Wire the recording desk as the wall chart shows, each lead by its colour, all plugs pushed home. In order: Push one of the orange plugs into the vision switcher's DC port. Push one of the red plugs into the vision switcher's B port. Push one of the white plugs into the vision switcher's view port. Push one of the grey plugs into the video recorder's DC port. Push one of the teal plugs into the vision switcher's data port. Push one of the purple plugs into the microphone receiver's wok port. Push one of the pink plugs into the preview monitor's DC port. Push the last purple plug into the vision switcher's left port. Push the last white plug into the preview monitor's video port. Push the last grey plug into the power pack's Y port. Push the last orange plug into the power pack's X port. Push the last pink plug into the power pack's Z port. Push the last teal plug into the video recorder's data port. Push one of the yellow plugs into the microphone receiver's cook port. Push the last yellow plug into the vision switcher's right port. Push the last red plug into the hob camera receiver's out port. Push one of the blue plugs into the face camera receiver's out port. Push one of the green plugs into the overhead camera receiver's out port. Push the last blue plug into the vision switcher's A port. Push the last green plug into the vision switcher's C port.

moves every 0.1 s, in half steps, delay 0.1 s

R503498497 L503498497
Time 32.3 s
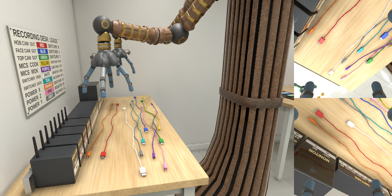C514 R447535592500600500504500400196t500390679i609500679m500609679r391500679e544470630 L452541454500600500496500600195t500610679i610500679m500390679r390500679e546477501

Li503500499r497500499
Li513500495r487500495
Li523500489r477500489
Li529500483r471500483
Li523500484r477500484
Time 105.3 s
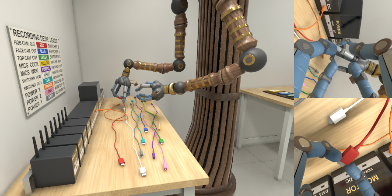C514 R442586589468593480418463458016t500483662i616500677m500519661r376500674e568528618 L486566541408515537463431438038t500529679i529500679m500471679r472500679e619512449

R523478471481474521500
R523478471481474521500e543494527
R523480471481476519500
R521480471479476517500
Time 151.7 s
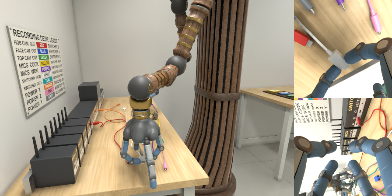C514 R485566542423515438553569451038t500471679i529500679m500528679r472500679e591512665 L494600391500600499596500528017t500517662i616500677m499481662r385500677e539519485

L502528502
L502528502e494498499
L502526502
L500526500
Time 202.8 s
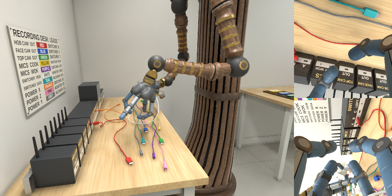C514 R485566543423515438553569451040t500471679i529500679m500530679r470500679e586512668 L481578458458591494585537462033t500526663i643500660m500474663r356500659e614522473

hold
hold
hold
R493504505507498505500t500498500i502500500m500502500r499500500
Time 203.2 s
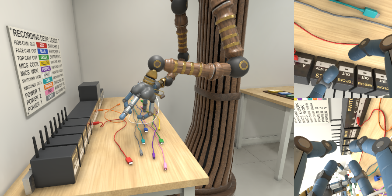C514 R485566543423515438553569451040t500471679i529500679m500530679r470500679e586512668 L481578458458591494585537462033t500526663i643500660m500474663r356500659e614522473

R482512509517494509500t500493500i508500500m500507500r493500500
R474518514522490513500t500492500i508500500m500508500r492500500
R469520518528488516500
R467522517530488517500
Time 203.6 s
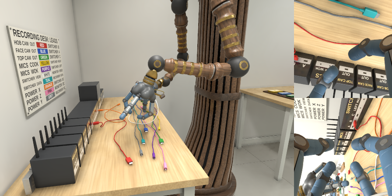C514 R480569545425518436549579464053t500464679i536500679m500536679r464500679e585512668 L481578458458591494585537462033t500526663i643500660m500474663r356500659e614522473

R467522519530490517500
R469522518530488517500
R469522516530488517500
R467524517530488517500
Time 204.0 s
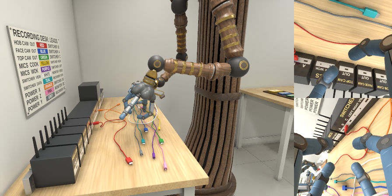C514 R473575548428523434541591487056t500462679i537500679m500538679r462500679e582513668 L481578458458591494585537462033t500526663i643500660m500474663r356500659e614522473

R467522517530490517500
R467522517530490517500
R467522517530488517500
R467522517530488517500
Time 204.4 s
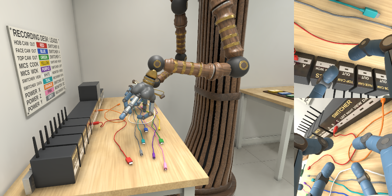C514 R464581552431529434527595515056t500462679i537500679m500538679r462500679e578515666 L481578458458591494585537462033t500526663i643500660m500474663r356500659e614521473

R467522517530488517500
R467522517530490517500
R469522518530490517500
R467522517530488517500
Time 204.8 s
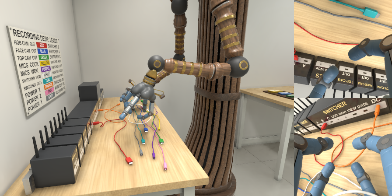C514 R457586555432535435514593535056t500462679i537500679m500538679r462500679e576516664 L481578458458591494585537462033t500526663i643500660m500474663r356500659e614521473

R467522517530488517500
R467524517530490517500
R467522517530490517500
R469522516530488517500
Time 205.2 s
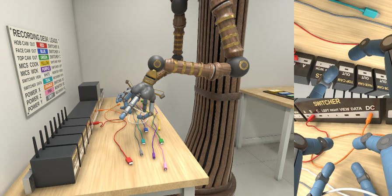C514 R450591559433540438498583556056t500462679i537500679m500538679r462500679e571517662 L481578458458591494585537462033t500526663i643500660m500474663r356500659e614521473

R469520516530488517500
R469522516530490517500
R473520516528490514500
R488514514527492498500
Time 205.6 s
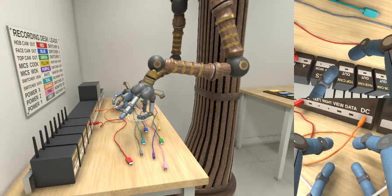C514 R443596563433545441483567572056t500462679i537500679m500538679r462500679e566519660 L481578458458591494585537462033t500526663i643500660m500474663r356500659e614521473

R502508514525498482500
R510502516524500475500e537520441
R514502514524500473500e520518448
R514502514525502471500e500514458
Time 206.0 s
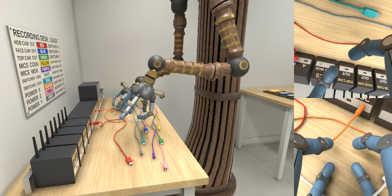C514 R443599566441563449488555583056t500462679i537500679m500538679r462500679e570521652 L481578458458591494585537462033t500526663i643500660m500474663r356500659e614521472

R514502514525502471500
R518500517522500473500
R522496517520500475500e482506485
R528492518519500479500e483502493
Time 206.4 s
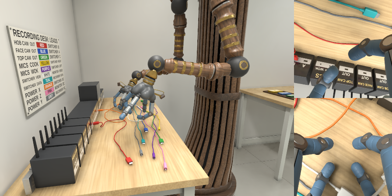C514 R447600570456581462497541591056t500462679i537500679m500538679r462500679e569524645 L481578458458591494585537462033t500526663i643500660m500474663r356500659e614521473

R530488519517502482500e491502495
R526476516510502487500e498500502
R522464513505500493500
R519450511498500500500
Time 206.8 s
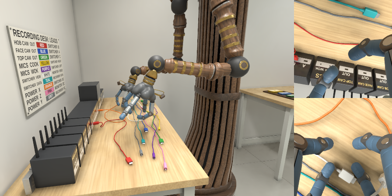C514 R453595575465589471502532595056t500462679i537500679m500538679r462500679e568523646 L481578458458591494585537462033t500526663i643500660m500474663r356500659e614521472

R515442510493500507500
R513436510493500509500
R513438510493500509500
R511452508493498507500 L502498500
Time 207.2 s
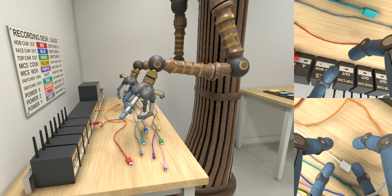C514 R455584577461586467501536593056t500462679i537500679m500538679r462500679e572521652 L481578458458591494585537462033t500526663i643500660m500474663r356500659e614521472

R508466503
R502482500498500502500
hold
hold
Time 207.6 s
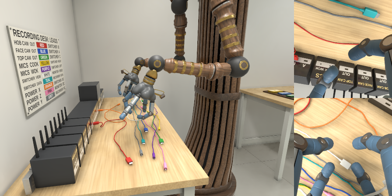C514 R456578577459584465499538592056t500462679i537500679m500538679r462500679e574520656 L481578458458591494585537462033t500526663i643500660m500474663r356500659e614521473

hold
R504498501
hold
hold
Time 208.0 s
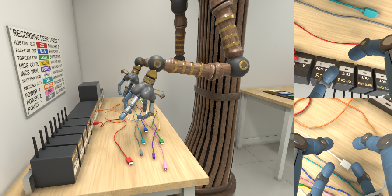C514 R456578577459584465499539592056t500462679i537500679m500538679r462500679e575520656 L481578458458591494585537462033t500526663i643500660m500474663r356500659e614521473

hold
hold
hold
hold
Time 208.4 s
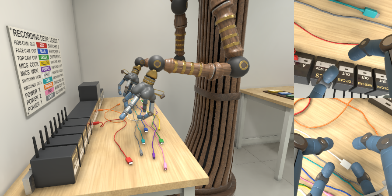C514 R456578577459584465499539592056t500462679i537500679m500538679r462500679e575520656 L481578458458591494585537462033t500526663i643500660m500474663r356500659e614521473

hold
hold
hold
hold
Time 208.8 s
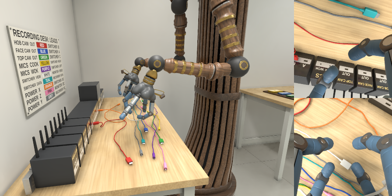C514 R456578577459584465499539592056t500462679i537500679m500538679r462500679e575520656 L481578458458591494585537462033t500526663i643500660m500474663r356500659e614521473

hold
hold
hold
hold
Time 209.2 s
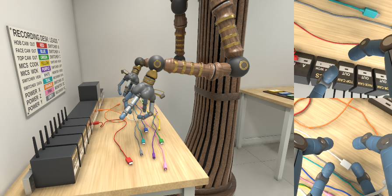C514 R456578577459584465499539592056t500462679i537500679m500538679r462500679e575520656 L481578458458591494585537462033t500526663i643500660m500474663r356500659e614521473

hold
hold
R497508495t500499500i501500500m500501500r499500500
R489518490502500498500t500493500i507500500m500507500r494500500
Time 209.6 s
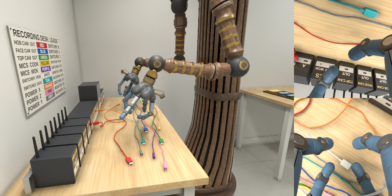C514 R456578577459584465499539592056t500462679i538500679m500538679r462500679e575520656 L481578458458591494585537462033t500526663i643500660m500474663r356500659e614521473

R484526483t500488500i512500500m500512500r488500500
R481530479503500496500t500484500i516500500m500516500r484500500
R481532479503500496500t500483500i518500500m500518500r482500500
R481534479505500497500t500483500i519500500m500518500r481500500
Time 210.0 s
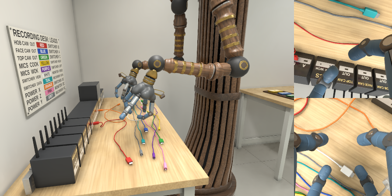C514 R452585573461586466500537593090t500445679i554500679m500554679r446500679e570523648 L481578458458591494585537462033t500526663i643500660m500474663r356500659e614521473

R481534479t500483500i519500500m500518500r481500500
R481532479502500498500t500486500i515500500m500515500r485500500
R481532481505500497500
R481532481
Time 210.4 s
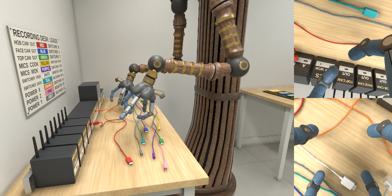C514 R448592569463587468501535594125t500427679i572500679m500572679r428500679e567525641 L481578458458591494585537462033t500526663i643500660m500474663r356500659e614521472

R484524483502502498500
R491516491
R497506495
hold
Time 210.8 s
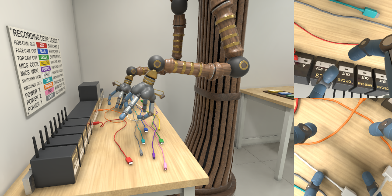C514 R444597565464588469502534594129t500426679i574500679m500574679r426500679e563527633 L481578458458591494585537462033t500526663i643500660m500474663r356500659e614521472

R502498500
hold
hold
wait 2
Re493498503
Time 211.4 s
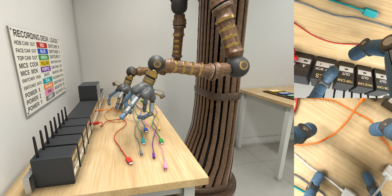C514 R444597565464588469502534594129t500426679i574500679m500574679r426500679e563527633 L481578458458591494585537462033t500526663i643500660m500474663r356500659e614521472

hold
hold
hold
R502496500
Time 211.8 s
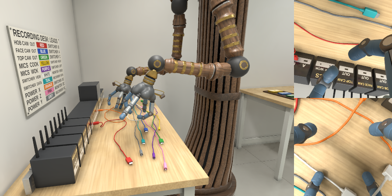C514 R444597565464588469502534594129t500426679i574500679m500574679r426500679e563526633 L481578458458591494585537462033t500526663i643500660m500474663r356500659e614521472

R502496502
R508492513
R514488526
R515486533
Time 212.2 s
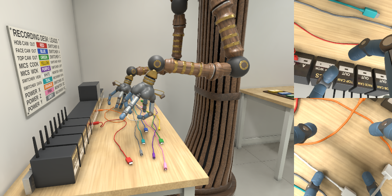C514 R445597566464588469502534594129t500426679i574500679m500574679r426500679e563526635 L481578458458591494585537462033t500526663i643500660m500474663r356500659e614521472

R515484533
R516476531
R514466528
R514460526
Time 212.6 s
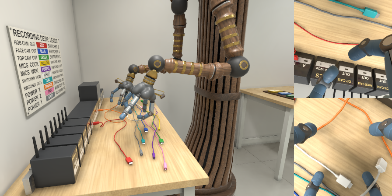C514 R448593573463588469502534594129t500426679i574500679m500574679r426500679e566524642 L481578458458591494585537462033t500526663i643500660m500474663r356500659e614521472

R513454524
R511444518495498507500
R508436513488498514500t500502500i498500500m500498500r502500500
R506430511483500518500t500508500i495500500m500492500r505500500e530480555
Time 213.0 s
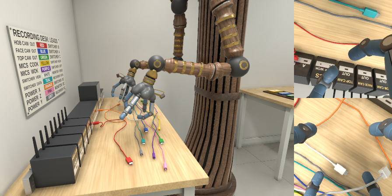C514 R450582578462587468501535594129t500426679i574500679m500574679r426500679e570522649 L481578458458591494585537462033t500526663i643500660m500474663r356500659e614521472

R505432507483500520500t500505500m500490500e529478551
R504446503485500516500t500505500i495500500m500495500r505500500
R502462502490500511500t500504500i495500500m500496500r505500500
R502480500t500501499i499500499m500499499r501500499
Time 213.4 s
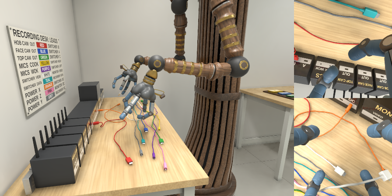C514 R451567579450576458495546589115t500432679i569500679m500567679r431500679e577518660 L481578458458591494585537462033t500526663i643500660m500474663r356500659e614521473

R502494500497498504500t500504499i494500499m500492499r506500499
Rt500501500i498500500m500499500r502500500
R502500500500500500500t500504500i495500500m500496500r505500500
Rt500500501i500500501m500503500r500500501
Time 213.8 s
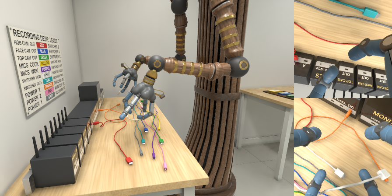C514 R451566579449574457494547588108t500435679i565500679m500563679r435500679e577517661 L481578458458591494585537462033t500526663i643500660m500474663r356500659e614521473

Rt500499500i501500500r499500500
R502498500
hold
hold
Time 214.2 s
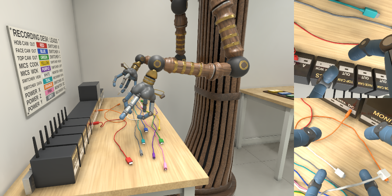C514 R451566579449575457494547588110t500435679i565500679m500565679r435500679e577517661 L481578458458591494585537462033t500526663i643500660m500474663r356500659e614521473

hold
hold
hold
hold
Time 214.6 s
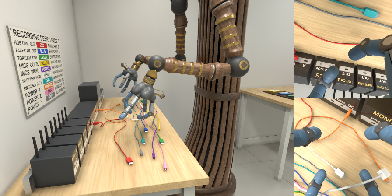C514 R451566579449575457494547588111t500435679i565500679m500565679r435500679e577517661 L481578458458591494585537462033t500526663i643500660m500474663r356500659e614521473

hold
hold
R503510492502500498500t500495500i505500500m500505500r495500500
R502524484503500496500t500490500i510500500m500510500r490500500
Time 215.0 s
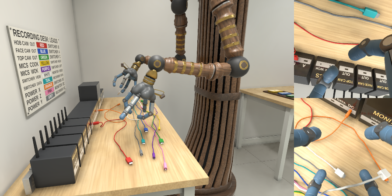C514 R451566579449575457494547588111t500435679i565500679m500565679r435500679e577517661 L481578458458591494585537462033t500526663i643500660m500474663r356500659e614521473

R501536478505500493500
R502540474507500491500t500495500
R502544472507500491500
R502544472507502491500
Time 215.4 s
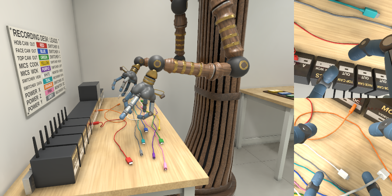C514 R451573575453579459496544590129t500425679i574500679m500574679r426500679e574520656 L481578458458591494585537462033t500526663i643500660m500474663r356500659e614521473

R504544472509502491500
R504544472509500493500
R502546472507500491500
R502544474507500491500e477512464
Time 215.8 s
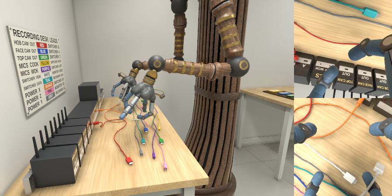C514 R451585568459584465499538592130t500425679i575500679m500575679r425500679e569524645 L481578458458591494585537462033t500526663i643500660m500474663r356500659e614521472

R503534478507500493500e471504490
R502522486e468498509
R501508494e478496511
R502500500500500500500e491498505
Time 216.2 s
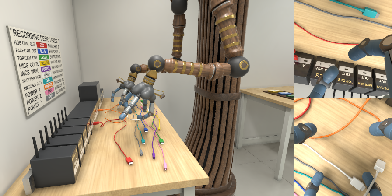C514 R451592564463587468501534594130t500425679i575500679m500575679r425500679e563524645 L481578458458591494585537462033t500526663i643500660m500474663r356500659e614521472

hold
hold
hold
Rt500492500i508500500m500508500r492500500
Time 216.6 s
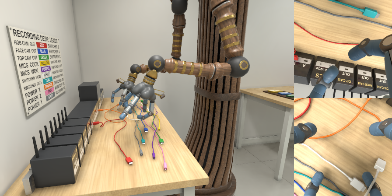C514 R451592564463587468501534594130t500425679i575500679m500575679r425500679e563524645 L481578458458591494585537462033t500526663i643500660m500474663r356500659e614521472

R502500500t500472499i529500498m500529498r471500498
Rt500455491i549500490m500549490r451500490
Rt500450480i552500483m500552483r448500483
Rt500466482i536500484m500536484r464500484
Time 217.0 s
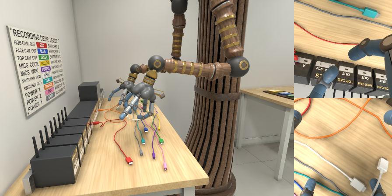C514 R451592564463587468501534594196t500388674i612500675m500612675r388500675e563524645 L481578458458591494585537462033t500526663i643500660m500474663r356500659e614521472

hold
hold
hold
hold
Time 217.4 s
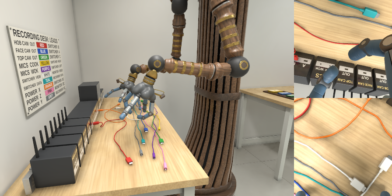C514 R452592564463587468501534594196t500364660i637500662m500637662r363500662e563524645 L481578458458591494585537462033t500526663i643500660m500474663r356500659e614521472

R512474504495500505500t500502502i499500501m500498501r501500501
R521450505490500513500t500502502
R527442506486500514500
R528444504486500514500i499500500
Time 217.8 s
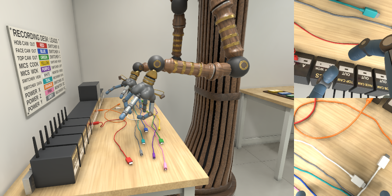C514 R454585564458583465499539592196t500365661i636500663m500636663r364500663e566522651 L481578458458591494585537462033t500526663i643500660m500474663r356500659e614521472

R525444506486500514500
R522448503488500514500e539482534
R514468502493500509500e528492514
R506488501e512498504
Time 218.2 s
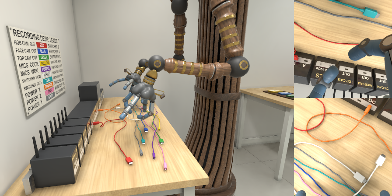C514 R459574565450575458495547588196t500365661i635500663m500635663r364500663e574517661 L481578458458591494585537462033t500526663i643500660m500474663r356500659e614521473

Re502500500
hold
hold
Rt500503503i497500503m500497503r504500503
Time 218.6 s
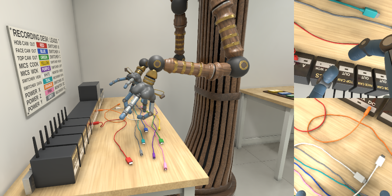C514 R459574565449575457495547588196t500365661i635500663m500635663r364500663e575517661 L481578458458591494585537462033t500526663i643500660m500474663r356500659e614521473

R502498500t500511509i489500508m500488508r512500508
Rt500519514i480500513m500480513r521500513
Rt500522514i479500513m500478513r522500513
Rt500514509i484500509
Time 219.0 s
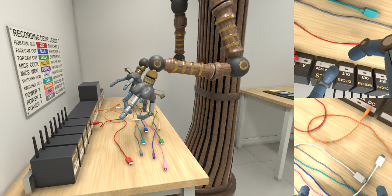C514 R459573565449575457495547588196t500383675i618500675m500618675r382500675e575517661 L481578458458591494585537462033t500526663i643500660m500474663r356500659e614521473

Rt500507504i492500504r508500504
hold
hold
R489508523496504499500t500503500i497500500m500497500r504500500 L518512517498504502500t500499500i503500497m500501500
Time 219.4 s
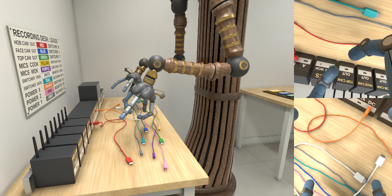C514 R459573565449575457495547588196t500391679i610500679m500610679r390500679e575517661 L481578458458591494585537462033t500526663i643500660m500474663r356500659e614521473

R475518547492510497500t500508500i491500500m500491500r509500500 L535528536494506501500i504500496
R465524572491514495500t500511500i488500500m500488500r512500500 L549538552491508503500
R457524585489518494500t500510500i489500500m500489500r512500500 L557542565493510505500
R454522592486520496500t500507500i489500500m500489500r512500500 L562542574495510503500
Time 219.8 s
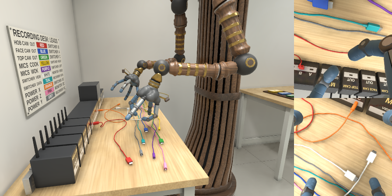C514 R452578576448574457503552585179t500401679i599500679m500599679r401500679e576516663 L489584466457590492582536456031t500526663i643500660m500475663r356500659e622518470

R453518596486522498500t500505500i489500500m500489500r512500500e503492519 L557540579500508502500
R453512596486522500500t500505500i489500500m500489500r512500500 L546536584504504503500
R454504594486524500500t500506500i489500500m500489500r512500500 L531532588506498501500
R454494594484526502500t500508500i489500500m500489500r512500500 L499526587509486497500
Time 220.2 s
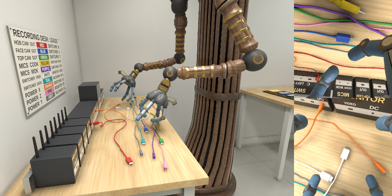C514 R442581597443570458518561577158t500408679i586500679m500586679r416500679e576515666 L500593484455589493580537453031t500526663i643500660m500475663r356500659e632514469

R454486592479526505500t500508500i489500500m500489500r512500500 L467518582511476494500
R455478586479526507500t500509500i489500500m500488500r512500500 L441508572511470492500
R456470580476528509500t500509500i488500500m500488500r512500500 L428498564510468489500
R457462570476526511500t500509500i488500500m500488500r512500500e507496505 L426490560510468487500
